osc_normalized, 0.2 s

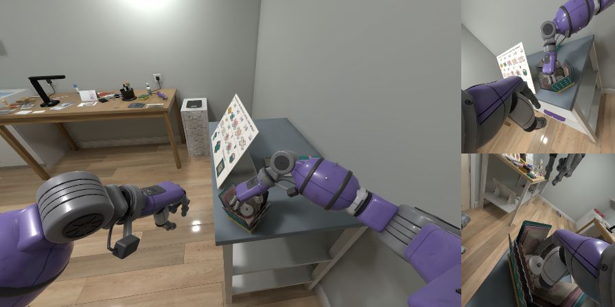R 477 -198 40, -1 0 -100, 25 97 0, 37, tips 15 20 124, 25 71 125, 6 73 125, -10 43 55. L 434 14 168, 6 -7 -100, -62 78 -9, 11, tips 15 -28 124, 15 -65 126, 7 -43 74, -10 -40 66. Base. Camera 170 -29 542, 76 -27 -60, -34 -94 0

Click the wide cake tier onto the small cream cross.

[0.000, -0.001, -0.024, 0.000, 0.000, 0.000, 0.56, 0.000, 0.000, 0.000, 0.000, 0.000, 0.000, 0.000, 0.000, 0.000, 0.000, 0.000, 0.000, 0.000, 0.000, 0.000, 0.000, 0.000, 0.000, 0.78, 0.000, 0.000, 0.000, 0.000, 0.000, 0.000, 0.000, 0.000, 0.000, 0.000, 0.000, 0.000, 0.000, 0.000, 0.000]
